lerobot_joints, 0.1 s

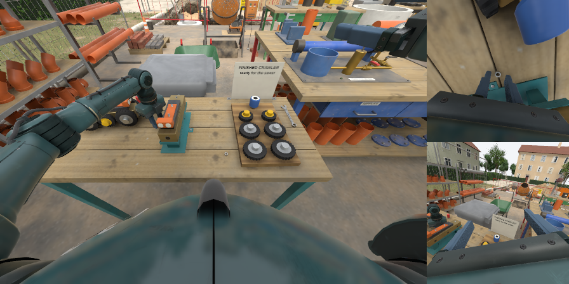R joints 19 72 22 139 -113 55 12, 432 -276 1252, 93 35 -7, 36 -86 36, 110. L joints 71 29 -69 57 70 -90 -95, 596 256 848, 0 0 -100, 87 -50 0, 30. Torso joints 371. Base. Head 0 50. Camera 107 0 1295, 64 0 -77, 0 -100 0
{"right_j1.pos": 19.3, "right_j2.pos": 71.6, "right_j3.pos": 21.8, "right_j4.pos": 138.5, "right_j5.pos": -113.2, "right_j6.pos": 54.8, "right_j7.pos": 11.6, "right_grip.pos": 100, "left_j1.pos": 71.0, "left_j2.pos": 29.4, "left_j3.pos": -69.3, "left_j4.pos": 57.4, "left_j5.pos": 70.0, "left_j6.pos": -90.3, "left_j7.pos": -94.7, "left_grip.pos": 27, "t1.pos": 371.4, "forward.pos": 0.0, "left.pos": 0.0, "turn_left.pos": 0.0, "pan.pos": 0.1, "tilt.pos": 49.9}

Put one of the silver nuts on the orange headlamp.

{"right_j1.pos": 19.3, "right_j2.pos": 71.6, "right_j3.pos": 21.8, "right_j4.pos": 138.5, "right_j5.pos": -113.2, "right_j6.pos": 54.8, "right_j7.pos": 11.6, "right_grip.pos": 100, "left_j1.pos": 69.8, "left_j2.pos": 28.9, "left_j3.pos": -69.4, "left_j4.pos": 56.4, "left_j5.pos": 69.4, "left_j6.pos": -88.7, "left_j7.pos": -95.2, "left_grip.pos": 27, "t1.pos": 371.4, "forward.pos": 0.1, "left.pos": 0.0, "turn_left.pos": 0.0, "pan.pos": 0.1, "tilt.pos": 49.9}
